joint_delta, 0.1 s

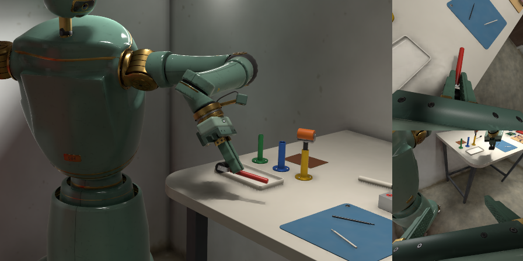R joints 92 29 -39 97 -101 114 -92, 509 -54 203, -28 76 -58, 84 49 23, 110. L joints -25 99 47 97 -153 101 74, 546 623 74, 24 56 -79, 97 -8 24, 11. Torso joints 127. Camera 1919 952 561, -92 -29 -27, -30 95 1

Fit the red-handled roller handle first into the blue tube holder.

L517460518521504493564490
